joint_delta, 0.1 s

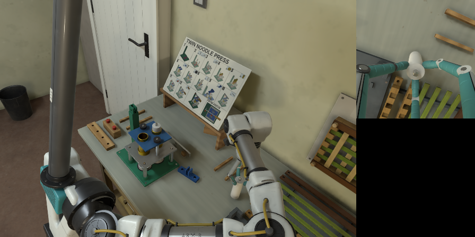R joints 133 51 -105 110 108 -90 66, 623 -242 109, 0 0 -100, 99 -16 0, 29, tips 0 -21 198, 18 11 199, -18 10 199. Torso joints 152. Base. Camera 21 -544 929, 51 57 -64, 77 -64 4

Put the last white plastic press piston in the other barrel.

R534485527493542462516485t500518494i475486490m524486490 B500500500
